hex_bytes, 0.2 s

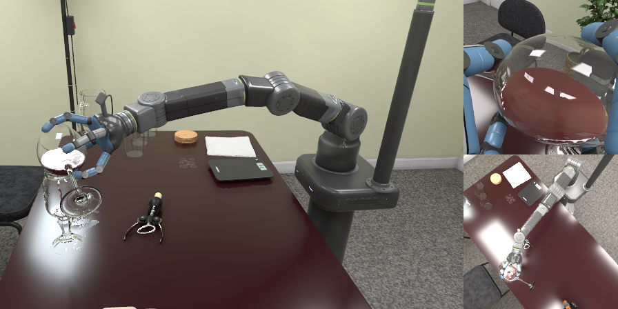R -343 396 820, -66 22 -72, -50 58 64, 98, tips 0 -48 146, 63 -4 147, -1 66 147, -50 -2 146. Camera 695, 3 41 91, 100 -7 0

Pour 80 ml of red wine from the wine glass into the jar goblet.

80080080080C80382F728800800800800800800800800800800800800
